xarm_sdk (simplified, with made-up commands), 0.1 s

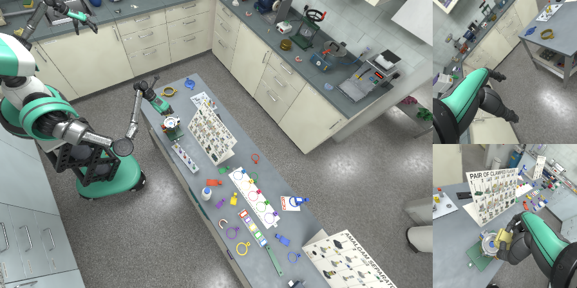R 506 -344 208, 18 5 -98, 22 -97 -1, 13, tips 18 27 107, 17 65 108, 7 45 63, -10 42 56, -22 42 51. L 467 400 325, 0 0 -100, -92 39 0, 94, tips 15 8 124, 23 -99 126, 7 -102 126, -10 -40 66, -22 -39 60. Base. Camera 136 -1000 1214, 39 26 -88, 71 -70 10
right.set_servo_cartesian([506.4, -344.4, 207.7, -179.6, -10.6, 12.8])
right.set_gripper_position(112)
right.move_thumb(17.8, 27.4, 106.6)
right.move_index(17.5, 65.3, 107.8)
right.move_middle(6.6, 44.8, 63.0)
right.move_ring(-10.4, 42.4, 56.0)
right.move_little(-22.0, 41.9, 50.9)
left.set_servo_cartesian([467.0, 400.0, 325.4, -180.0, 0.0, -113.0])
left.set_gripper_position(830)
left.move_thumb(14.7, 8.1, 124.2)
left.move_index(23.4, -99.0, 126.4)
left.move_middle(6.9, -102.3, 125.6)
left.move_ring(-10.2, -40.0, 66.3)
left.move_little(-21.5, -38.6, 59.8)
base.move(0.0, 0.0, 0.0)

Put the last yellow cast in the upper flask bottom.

right.set_servo_cartesian([512.4, -356.7, 170.3, -179.7, -10.5, -1.1])
right.set_gripper_position(0)
right.move_thumb(18.5, 37.8, 102.0)
right.move_index(19.7, 53.2, 102.2)
right.move_middle(6.6, 44.9, 62.9)
right.move_ring(-10.6, 42.6, 55.8)
right.move_little(-21.5, 41.5, 51.7)
left.set_servo_cartesian([466.9, 400.3, 325.5, -180.0, -0.1, -113.0])
left.set_gripper_position(829)
left.move_thumb(14.7, 7.7, 124.1)
left.move_index(23.9, -101.9, 125.5)
left.move_middle(6.8, -102.4, 125.6)
left.move_ring(-10.2, -40.4, 65.3)
left.move_little(-21.3, -38.6, 60.0)
